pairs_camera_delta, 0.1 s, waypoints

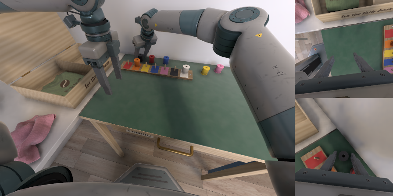R -47 -278 720, -24 27 93, 86 -39 34, 58. L -129 -57 416, 0 65 76, 24 -74 63, 80. Base. Camera 1193, 0 -65 -76

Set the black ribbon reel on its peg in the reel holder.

R: position x=+0 y=+0 z=+0 rotation rx=+0.0 ry=-0.2 rz=-0.3 grip=-4 | L: position x=+1 y=+0 z=+0 rotation rx=+0.8 ry=+0.2 rz=-0.3 | base forward=+0 left=+0 turn_left=+0.0
